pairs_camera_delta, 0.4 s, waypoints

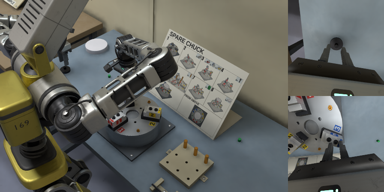R -65 -40 1356, 1 73 68, -75 -45 49, 20. L -395 -172 1627, 0 73 68, 70 49 -53, 34. Base. Camera 1032, -1 -74 -68

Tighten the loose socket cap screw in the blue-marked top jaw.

R: position x=-6 y=+0 z=+2 rotation rx=-0.5 ry=-38.1 rz=-35.4 grip=-1 | L: position x=+0 y=+0 z=+0 | base forward=+0 left=+0 turn_left=+0.0
